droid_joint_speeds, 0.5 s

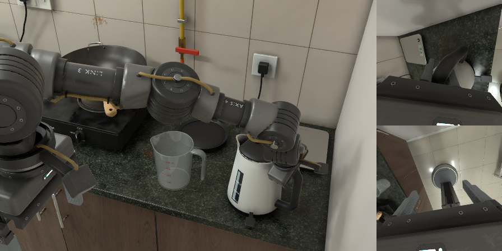R joints 152 -7 -122 108 -30 47 -147, 386 29 472, 0 0 -100, 0 -100 0, 110. L joints 80 28 -110 25 -62 -14 -111, 675 599 143, 16 53 -83, -34 -76 -55, 25. Torso joints 891. Camera 665 -226 893, -26 75 -60, 94 33 0

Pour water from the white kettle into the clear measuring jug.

[0.01, 0.01, 0.01, 0.02, 0.00, -0.01, 0.01, 0.00, 0.11, 0.16, 0.05, 0.34, -0.18, -0.15, 0.20, 1.00, 0.000]
